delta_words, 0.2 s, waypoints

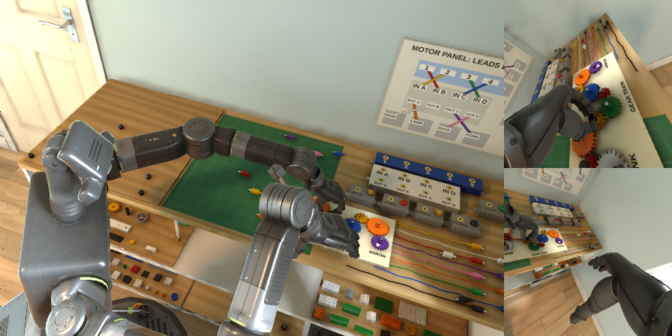R 176 734 478, 0 100 0, 96 0 27, 96, tips 15 -12 123, 21 106 124, 4 106 125, -13 107 122, -28 104 102. L 275 1004 780, 0 100 0, -100 0 8, 14, tips 15 -31 124, 24 -61 125, 6 -61 125, -10 -41 58, -22 -40 53. Base. Camera 1058, 3 72 69, 100 -4 0

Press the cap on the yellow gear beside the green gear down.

R right 0 tipaway 0 L up 18 tipaway 0 open 7t500504500i500495500m500495500r500500501l501501501 B500500500
